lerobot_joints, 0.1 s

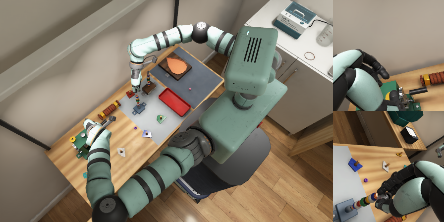R joints 88 15 -78 62 144 -78 -45, 436 120 1018, -1 0 -100, -52 85 0, 5, tips 13 30 104, 20 46 105, 5 49 105. L joints 46 111 -64 129 66 -34 97, 410 380 1053, 13 -35 -93, -93 -36 0, 14, tips 14 -21 90, 14 -58 92, 6 -36 62. Torso joints 323. Base. Camera -21 432 1970, 26 -31 -91, -71 -70 3
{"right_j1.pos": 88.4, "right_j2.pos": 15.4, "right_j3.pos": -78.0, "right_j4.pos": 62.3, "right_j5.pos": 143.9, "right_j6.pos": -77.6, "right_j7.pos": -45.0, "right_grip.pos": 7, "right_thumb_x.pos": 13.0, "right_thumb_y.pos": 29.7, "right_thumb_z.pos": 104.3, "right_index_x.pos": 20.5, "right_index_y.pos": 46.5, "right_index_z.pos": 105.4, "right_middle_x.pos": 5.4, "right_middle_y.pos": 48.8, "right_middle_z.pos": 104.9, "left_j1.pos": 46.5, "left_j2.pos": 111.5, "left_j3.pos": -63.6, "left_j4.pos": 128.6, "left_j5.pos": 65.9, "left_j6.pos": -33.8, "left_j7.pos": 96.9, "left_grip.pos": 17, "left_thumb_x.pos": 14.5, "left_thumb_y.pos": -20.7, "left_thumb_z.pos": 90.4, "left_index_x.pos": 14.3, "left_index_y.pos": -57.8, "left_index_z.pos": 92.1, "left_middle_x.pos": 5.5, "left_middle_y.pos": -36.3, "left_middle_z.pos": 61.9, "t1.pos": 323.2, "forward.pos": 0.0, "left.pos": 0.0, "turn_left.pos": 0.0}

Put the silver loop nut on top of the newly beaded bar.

{"right_j1.pos": 89.3, "right_j2.pos": 10.7, "right_j3.pos": -77.0, "right_j4.pos": 56.9, "right_j5.pos": 144.4, "right_j6.pos": -79.3, "right_j7.pos": -46.2, "right_grip.pos": 0, "right_thumb_x.pos": 14.5, "right_thumb_y.pos": 39.7, "right_thumb_z.pos": 101.3, "right_index_x.pos": 18.7, "right_index_y.pos": 41.8, "right_index_z.pos": 103.4, "right_middle_x.pos": 5.1, "right_middle_y.pos": 43.3, "right_middle_z.pos": 102.3, "left_j1.pos": 46.5, "left_j2.pos": 111.4, "left_j3.pos": -63.5, "left_j4.pos": 128.7, "left_j5.pos": 65.8, "left_j6.pos": -34.1, "left_j7.pos": 97.2, "left_grip.pos": 17, "left_thumb_x.pos": 14.5, "left_thumb_y.pos": -20.3, "left_thumb_z.pos": 90.2, "left_index_x.pos": 14.3, "left_index_y.pos": -57.9, "left_index_z.pos": 92.1, "left_middle_x.pos": 5.5, "left_middle_y.pos": -36.4, "left_middle_z.pos": 61.2, "t1.pos": 323.2, "forward.pos": -0.1, "left.pos": 0.0, "turn_left.pos": 0.0}
